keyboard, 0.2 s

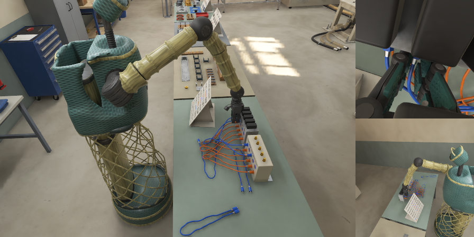R 352 1030 1177, 6 100 -1, 1 -1 -100, 13. Base. Camera 1141, -3 65 76, 100 5 0

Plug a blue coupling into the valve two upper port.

> a3 f1 x6
